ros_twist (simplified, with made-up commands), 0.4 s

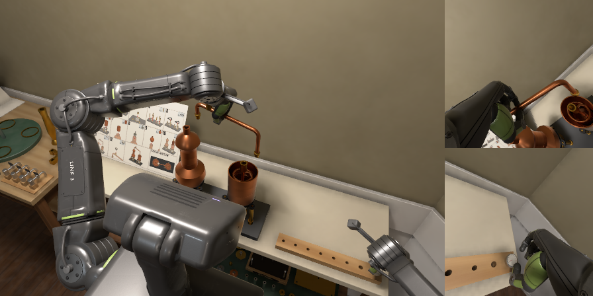R 438 -419 62, 0 0 -100, 82 -57 0, 15, tips 17 26 106, 17 69 108, 6 43 74, -10 40 66, -22 39 59. L 493 109 403, 12 19 -97, -99 5 -11, 0, tips 18 -36 106, 19 -57 107, 6 -45 62, -10 -43 56, -22 -42 51. Base. Camera -141 -159 909, 69 29 -67, 39 -92 1

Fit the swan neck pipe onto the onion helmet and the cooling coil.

right_twist: {linear: {x: 0.000, y: 0.001, z: 0.000}, angular: {x: 0.00, y: 0.00, z: 0.00}}
right_gripper: {position: 0.015}
right_thumb: {thumb_x: 0.000, thumb_y: 0.000, thumb_z: 0.000}
right_index: {index_x: 0.000, index_y: 0.000, index_z: 0.000}
right_middle: {middle_x: 0.000, middle_y: 0.000, middle_z: 0.000}
right_ring: {ring_x: 0.000, ring_y: 0.000, ring_z: 0.000}
right_little: {little_x: 0.000, little_y: 0.000, little_z: 0.000}
left_twist: {linear: {x: -0.021, y: 0.074, z: -0.026}, angular: {x: 0.02, y: 0.02, z: 0.03}}
left_gripper: {position: 0.000}
left_thumb: {thumb_x: 0.000, thumb_y: 0.000, thumb_z: 0.000}
left_index: {index_x: 0.000, index_y: 0.000, index_z: 0.000}
left_middle: {middle_x: 0.000, middle_y: 0.000, middle_z: 0.000}
left_ring: {ring_x: 0.000, ring_y: 0.000, ring_z: 0.000}
left_little: {little_x: 0.000, little_y: 0.000, little_z: 0.000}
cmd_vel: {linear: {x: 0.000, y: 0.000}, angular: {z: 0.000}}
